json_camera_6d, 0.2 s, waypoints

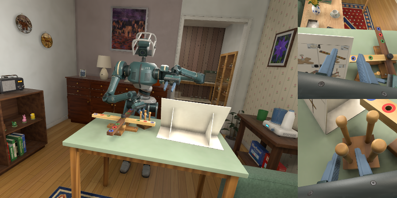R -31 136 1164, 51 83 -23, -59 15 -79, 32. L 135 -66 1028, -36 76 -54, -92 -17 36, 42. Base. Camera 1264, 9 -97 -24
{"right": {"position": [-0.031, 0.136, 1.164], "rotation": [0.622, -0.544, -0.563, -0.590, 0.146, -0.794], "gripper": 0.032}, "left": {"position": [0.135, -0.066, 1.028], "rotation": [-0.184, -0.621, -0.762, -0.915, -0.175, 0.364], "gripper": 0.042}, "base": [0.000, 0.000, 0.000]}

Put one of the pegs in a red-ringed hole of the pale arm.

{"right": {"position": [-0.030, 0.146, 1.165], "rotation": [0.622, -0.544, -0.563, -0.591, 0.146, -0.794], "gripper": 0.032}, "left": {"position": [0.135, -0.066, 1.028], "rotation": [-0.184, -0.621, -0.762, -0.915, -0.174, 0.364], "gripper": 0.042}, "base": [0.000, 0.000, -0.001]}
